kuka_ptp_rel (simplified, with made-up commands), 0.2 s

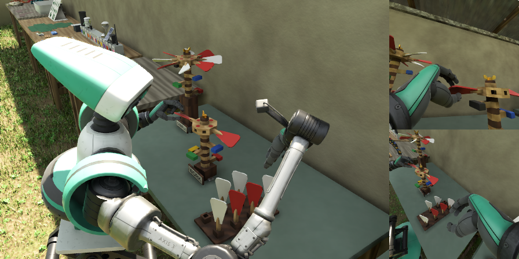R joints 81 48 -32 94 -74 98 -173, 471 -172 1136, -32 27 -91, 65 76 0, 24, tips 15 27 124, 24 66 125, 7 66 125, -9 40 66, -21 39 59. L joints -11 2 66 117 124 -64 -44, 334 461 989, 84 -51 -19, -42 -38 -83, 24, tips 15 -27 124, 24 -67 126, 6 -66 125, -10 -41 61, -21 -40 56. Torso joints 212. Base. Camera 141 -841 1629, 17 86 -48, 98 -21 -3

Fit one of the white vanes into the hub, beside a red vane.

R: GRIP(24.3)
L: PTP_REL {A1 -0.11, A2 -0.09, A3 0.12, A4 0.15, A5 0.08, A6 -0.06, A7 0.06}
L: SET_ring({ring_x 0.0, ring_y 0.6, ring_z 2.3})
